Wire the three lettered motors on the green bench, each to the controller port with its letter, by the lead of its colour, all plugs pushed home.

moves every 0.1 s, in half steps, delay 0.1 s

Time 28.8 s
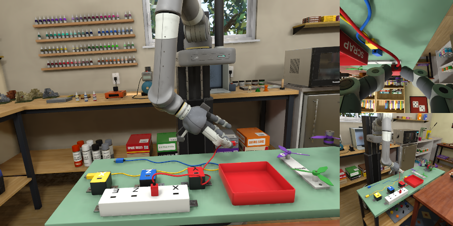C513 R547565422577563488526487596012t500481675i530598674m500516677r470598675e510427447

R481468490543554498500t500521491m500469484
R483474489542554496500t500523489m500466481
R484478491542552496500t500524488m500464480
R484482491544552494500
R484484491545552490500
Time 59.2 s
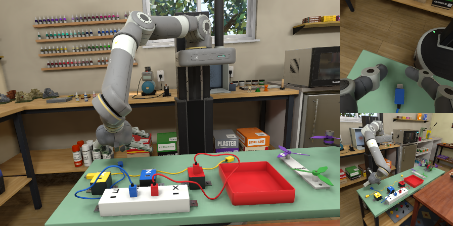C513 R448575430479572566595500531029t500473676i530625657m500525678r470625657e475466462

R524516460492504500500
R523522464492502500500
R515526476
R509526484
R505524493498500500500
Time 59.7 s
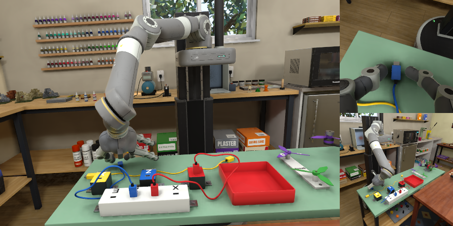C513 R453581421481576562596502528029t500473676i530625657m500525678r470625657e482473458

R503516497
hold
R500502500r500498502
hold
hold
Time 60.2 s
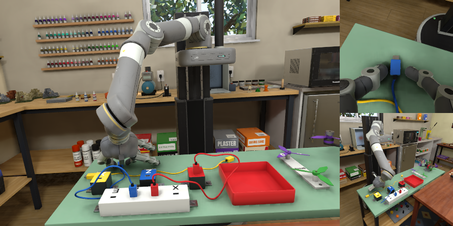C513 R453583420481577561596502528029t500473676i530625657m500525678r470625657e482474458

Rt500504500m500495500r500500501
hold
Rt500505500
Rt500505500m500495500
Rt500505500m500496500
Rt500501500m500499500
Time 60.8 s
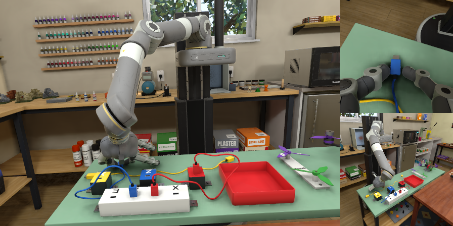C513 R453583420481577561596501528017t500478676i530625657m500519678r470624657e482474458

Rt500507498i500498502m500490497r500498501
Rt500512496i500494505m500482493r500495505
Rt500515494i500490508m500478490r500491508
Rt500513495m500482492r500489509
Ri500492506m500484493r500491507
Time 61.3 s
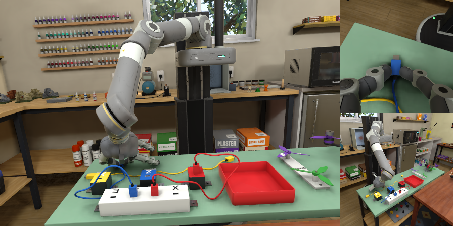C513 R454583420482577561596501528012t500480675i530616664m500515677r470622659e482474458

Rt500511496i500492505m500485494r500491507
Ri500492505r500491507
R496496501t500515494i500492505m500480491r500492506e495502503
R498472500t500523490i500492505m500468484
R501444496t500525488i500492505m500464480r500492506
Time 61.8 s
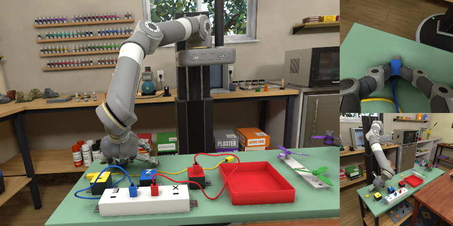C513 R453581420481577561596501528011t500481675i530605671m500515677r470616664e481473459

R513412487497496503500i500493504m500465481r500492505
R524398480490492500500t500523489m500466482r500492505
R528406477477490497500t500525488i500497501m500464480r500492505e461390536
R530420479466490493500i500498501r500492505e451394556
R530430477455494492500i500498501r500492505e444402578
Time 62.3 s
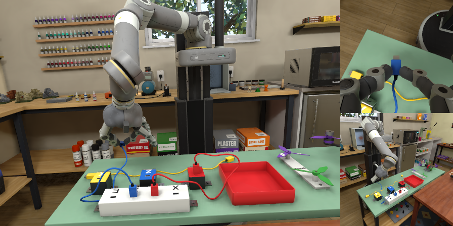C513 R459557415478586545594506535010t500481675i530598675m500515677r470605671e472445467

R532438476444496488500i500497501r500492504
R532448476437498486500
R530456477435500484500e438454625
R530466477435502484500r500496501e443478626
R529474475434504482500e448500623
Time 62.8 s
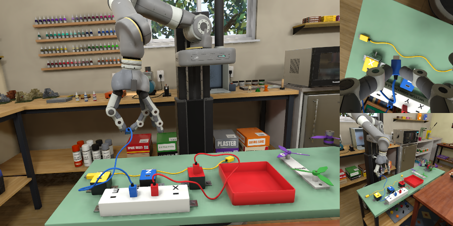C513 R468544407487599490594515530010t500481675i530595676m500515677r470597675e456427497

R527480475438506481500e456518611
R526488478445508484500e462536593
R524494478451508484500e465558580
R522502479458512485500e469578569
R520510479463514484500e474592557
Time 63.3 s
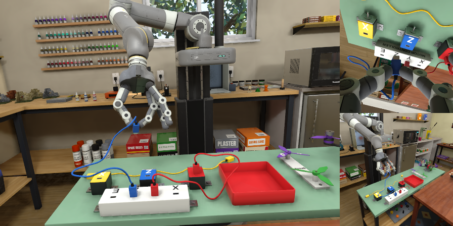C513 R476541399498582443599512513010t500481675i530595676m500515677r470594676e447438520

R519512477466514485500e479608552
R519524475468516487500
R518546473474516485500
R516562470480516486500e509638514
R510570473488510492500e517618504
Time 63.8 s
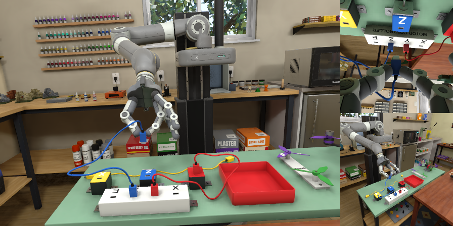C513 R481551391498567426600500497010t500481675i530595676m500515677r470594676e445471529

R506574480495504497500
R501562487
R500546492
R501528496t500524489i500499500m500466482
Rt500518492i500497501m500473487r500498501
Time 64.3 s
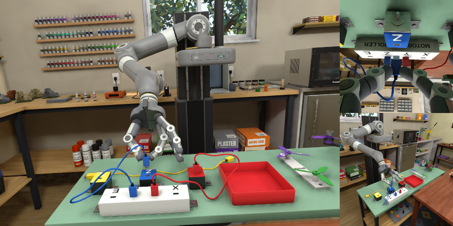C513 R482563388498566425600499497010t500481675i530594676m500515677r470594676e448487527

Rt500513495i500495502m500481492r500496502
Rt500511496i500498501m500484494r500498502
Ri500501500r500500501
Rr500502499
hold
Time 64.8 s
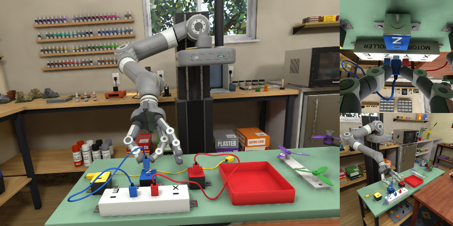C513 R481563388498566425600499497012t500481675i530593677m500516677r470593677e448487528

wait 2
R500502500
R500510502496504499500
R500518502491506498500
R500516502491504498500t500513495i500501499m500481492r500501500
R500514500t500511496m500483493
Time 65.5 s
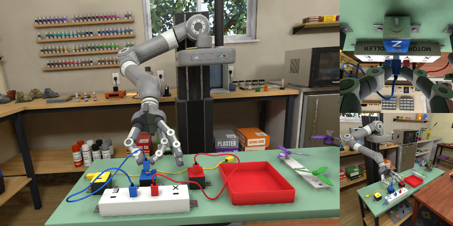C513 R481566389497563423600498494012t500481675i530593677m500516677r470593676e451495531

R500512500
R500510500
R500508500
R500506500
Rt500513495m500482492
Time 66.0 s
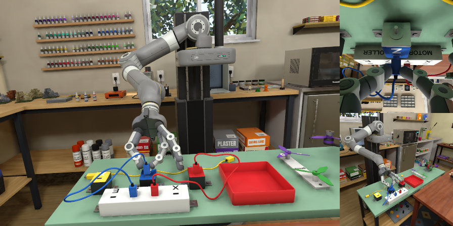C513 R481568389497562422600498494012t500481675i530594676m500516677r470595676e452497532

R500504500t500515494m500478490
Rt500518492m500474487
Rt500520491m500471486
Rt500524489m500466482
Rt500525488m500464480
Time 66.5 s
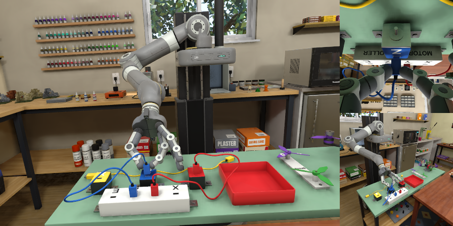C513 R481569389497562422600498494011t500481675i530594676m500515677r470595676e452497532

R500504500
R500506500
R502508500
R502510498
R500512498
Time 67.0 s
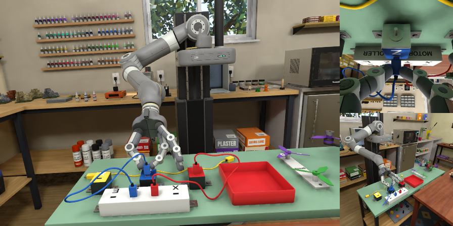C513 R481569389496562422600498494010t500482675i530594676m500515677r470595676e452498532

R500514498
R500516498
R500518498e498498492
R500520498e497494488
hold
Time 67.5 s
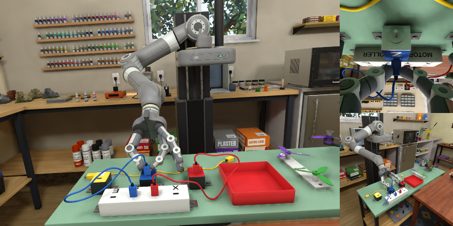C513 R481570389497562421600498494010t500482675i530594676m500515677r470595676e452497531

hold
R500512498
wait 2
R500504498t500523489m500465482
R500498500
R500494500
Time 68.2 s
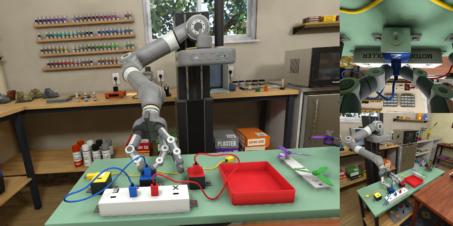C513 R481571389496562422600498494010t500482675i530594676m500515677r470595676e452496531

R500492500
Rt500520491m500469484
Rt500523490m500466482
hold
hold
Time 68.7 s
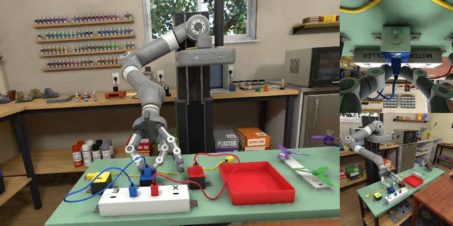C513 R482570389497563422600498494010t500482675i530594676m500515677r470595676e451496531

Rt500512495m500482492
R500496500t500500499m500499500
R500498500t500498500m500501500
Rt500497500m500502500
Rt500497500m500503500
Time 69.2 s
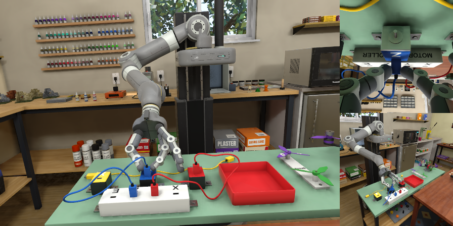C513 R481570388497562422600498494015t500479675i530594676m500518678r470595676e451496531

Rt500494500i500509496m500506500r500509496
R500500502i500516491m500507500r500519490
R501496504i500522488m500505500r500523486
R500474508i500519487r500519487
R502448516i500515489r500510492
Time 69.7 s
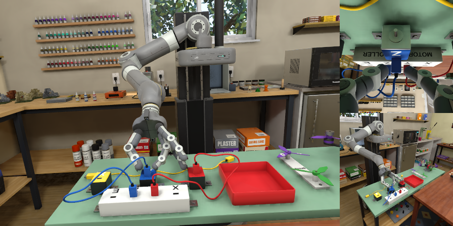C513 R481567389496562422600498494028t500474676i530616664m500525678r470616664e451494532

R511422528501496504500r500508493
R520408534500488508500t500499500i500507494
R526424533499470521500r500504496
R531450530499450533500i500504497
R534470523499440533500i500503497
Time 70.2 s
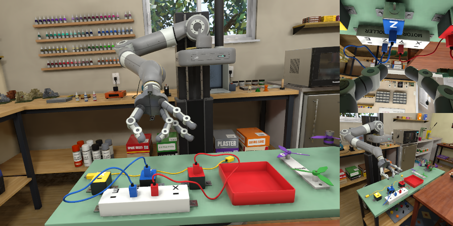C513 R486549397502562421599510510029t500473676i530622659m500525678r470624658e445471536

R535482521499436531500
R540490522499434525500r500501500
R544496521502434518500
R548502520505432511500
R552508519506432507500
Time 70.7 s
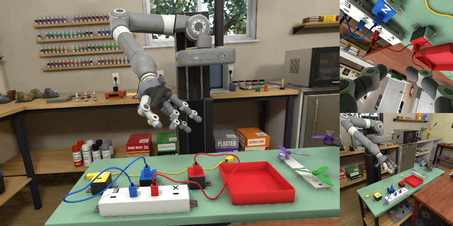C513 R500545404536566434566531568029t500473676i530624657m500525678r470625656e448434519

R560512519508434500500e553426383
R567518524514434497500e555456383
R573528524518436496500
R580536525519440494500
R583542524519442496500
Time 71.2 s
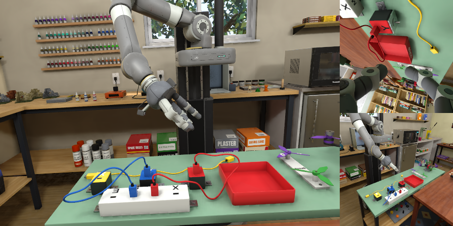C513 R517550411565570469521523595029t500473676i530624657m500525678r470625657e462425489

R586548526520444497500e562540387
R588556525518448500500e565548397
R583560522517452502500e568554404
R570558519513462501500e564550422
R557554516509474502500e552548441
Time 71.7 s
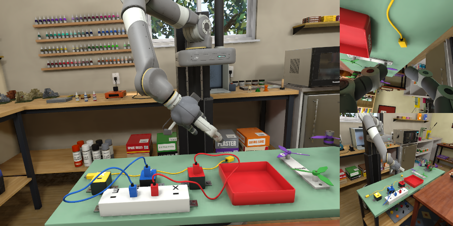C513 R542566419570569517471505595029t500473676i530624657m500525678r470625657e479438462

R535546510506484501500
R520534506
R509520502
R502506502500500500500
hold
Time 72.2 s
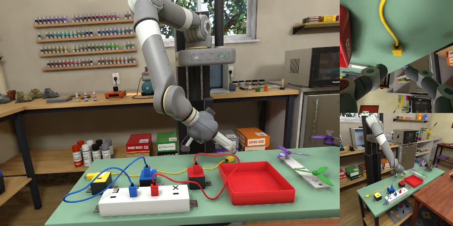C513 R547574421568569525464502593029t500473676i530624657m500525678r470625657e484445457

hold
R498518498503500495500
R496534499504500489500
R498538498504500491500
R500530498
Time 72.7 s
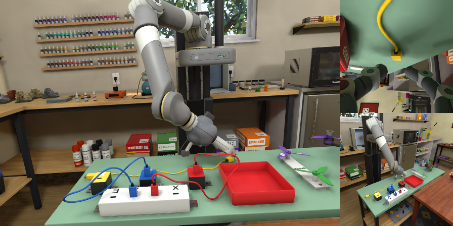C513 R547580420572564527464502593029t500473676i530624657m500525678r470625657e483454456

R502522502
R500516500
hold
R500502500
hold
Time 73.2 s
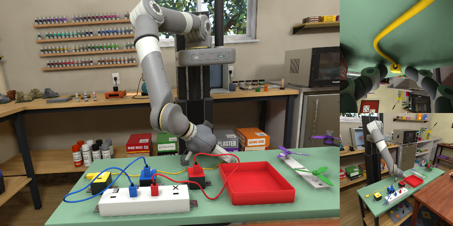C513 R547584420572564527464502593029t500473676i530624657m500525678r470625657e484457455

hold
Rt500504500m500495500
hold
hold
Rt500504500m500495500
Rt500504500m500496500
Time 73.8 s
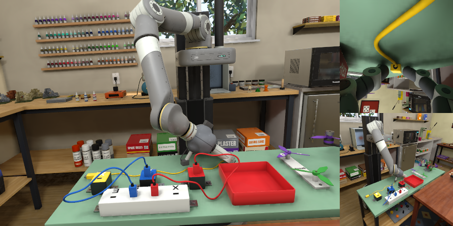C513 R547584420572564527464502593020t500476676i530624657m500519678r470625657e484457455

Rt500505500
Rt500505500
Rt500505498i500498502m500492497r500499501
Rt500510496i500493506m500483493r500495504
Rt500512495m500479491r500492507
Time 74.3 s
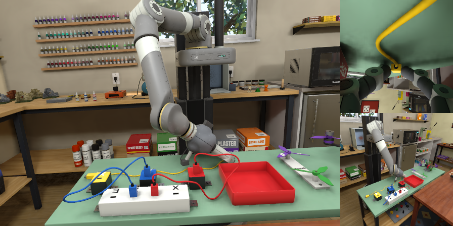C513 R547584420572564526464502593014t500479675i530623659m500516678r470624658e484457455

Rt500510496i500492506m500482493r500492507
Rt500511496i500492506r500492506
Rt500510496i500492506r500492506
Ri500492506m500484493r500492505
Rm500485494r500492505
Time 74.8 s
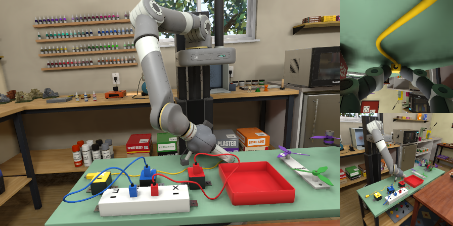C513 R547584421572564527464502593013t500480675i530616664m500516677r470610668e484457455

R502486498t500516494i500492506m500475489
R500462498t500524489m500464480r500493504e486472511
R485430497496500501500i500492505m500463479r500494504e480442519
R462404494492498502500t500520492i500493505m500470485r500493504
R441396491483494506500t500514495i500493504m500477490r500494503
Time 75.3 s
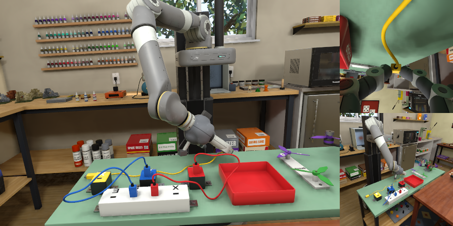C513 R541567419570567524463506593011t500480675i530606671m500515677r470601674e481444459

R424408491472490511500t500517493m500473487r500498501
R411426489460484513500t500519492i500500499m500469485r500498501e468408565
R408442490454480515500t500522490i500499500m500466481r500498500
R403454489451478517500t500524489i500497501m500463479r500499500
R403466487449476520500i500494503r500499500
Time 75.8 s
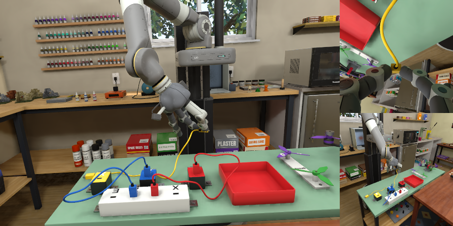C513 R518550416558581506447532579011t500480675i530602673m500515677r470597676e473419477

R405474489451474519500r500498501e467464571
R403482489452472523500i500495502e465476572
R401488488452472525500
R403492487453472527500
R401496488454472531500
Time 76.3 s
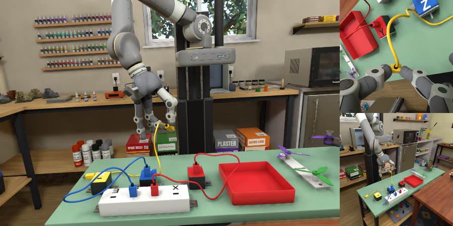C513 R490546412540589478421545541011t500481675i530595676m500515677r470595676e464413496

R401502490456472533500
R399508488458474532500
R399514488459476534500e458538567
R399522488461480536500e459550561
R401530490465484535500e461560554
